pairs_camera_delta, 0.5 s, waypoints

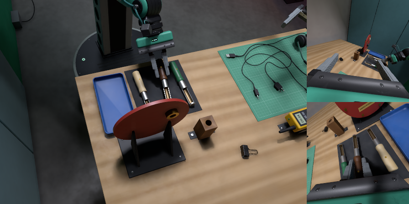R 28 -95 815, 24 93 29, -97 23 5, 23. L 419 -184 708, -73 62 -29, -68 -68 27, 110. Camera 1508, 11 -48 -87

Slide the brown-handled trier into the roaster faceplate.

R: position x=-33 y=-26 z=-119 rotation rx=-1.7 ry=-3.4 rz=-7.2 grip=-22 | L: position x=+0 y=+0 z=+0 rotation rx=+0.0 ry=+0.1 rz=-0.1
